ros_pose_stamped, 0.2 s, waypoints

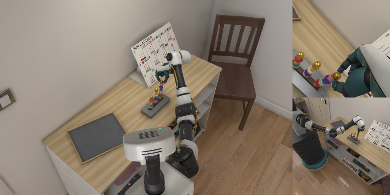R 526 -607 993, 0 1 -100, 95 32 0, 10, tips 16 29 125, 15 62 126, 7 45 71, -10 40 64, -21 40 56. Base. Camera -227 303 2063, 48 -50 -72, -72 -70 0
pose: {position: {x: 0.5262, y: -0.6072, z: 0.9930}, orientation: {x: -0.584, y: -0.812, z: -0.002, w: 0.001}}
gripper: {position: 0.0095}
thumb: {thumb_x: 0.0162, thumb_y: 0.0292, thumb_z: 0.1246}
index: {index_x: 0.0152, index_y: 0.0622, index_z: 0.1258}
middle: {middle_x: 0.0069, middle_y: 0.0452, middle_z: 0.0706}
ring: {ring_x: -0.0096, ring_y: 0.0400, ring_z: 0.0636}
little: {little_x: -0.0214, little_y: 0.0402, little_z: 0.0564}
base: {forward: 0.0000, left: 0.0000, turn_left: 0.000}

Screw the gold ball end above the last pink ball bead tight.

pose: {position: {x: 0.5264, y: -0.6072, z: 0.9931}, orientation: {x: -0.584, y: -0.812, z: -0.002, w: 0.001}}
gripper: {position: 0.0084}
thumb: {thumb_x: 0.0052, thumb_y: 0.0312, thumb_z: 0.1246}
index: {index_x: 0.0252, index_y: 0.0602, index_z: 0.1258}
middle: {middle_x: 0.0069, middle_y: 0.0452, middle_z: 0.0698}
ring: {ring_x: -0.0097, ring_y: 0.0400, ring_z: 0.0637}
little: {little_x: -0.0212, little_y: 0.0402, little_z: 0.0565}
base: {forward: 0.0001, left: 0.0001, turn_left: 0.000}
